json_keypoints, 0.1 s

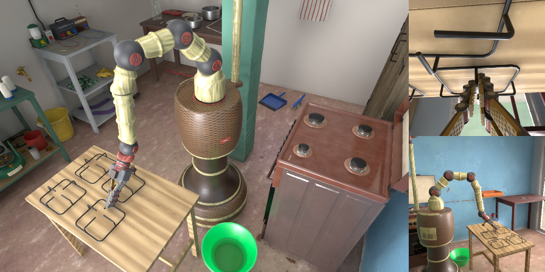R 245 -640 682, 37 -58 -72, 85 53 0, 5. Base. Camera 1055 -500 1658, -69 30 -66, 44 90 -4
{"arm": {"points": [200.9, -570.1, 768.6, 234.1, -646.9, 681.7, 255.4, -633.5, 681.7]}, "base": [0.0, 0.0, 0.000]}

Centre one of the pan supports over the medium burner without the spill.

{"arm": {"points": [200.8, -570.6, 777.4, 236.2, -646.2, 690.5, 253.1, -635.5, 690.5]}, "base": [0.0, 0.1, 0.000]}
